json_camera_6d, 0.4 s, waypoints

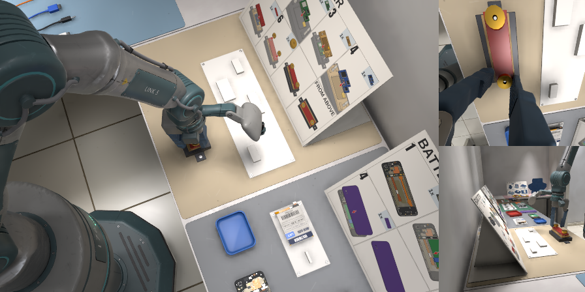R -46 -13 1044, 13 33 93, 99 -2 -13, 35. Camera 1033, -2 -34 -94
{"arm": {"position": [-0.046, -0.013, 1.044], "rotation": [0.022, -0.943, 0.332, 0.992, -0.022, -0.127], "gripper": 0.035}}

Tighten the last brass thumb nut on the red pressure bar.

{"arm": {"position": [-0.043, -0.019, 1.047], "rotation": [-0.393, -0.866, 0.310, 0.912, -0.410, 0.009], "gripper": 0.035}}
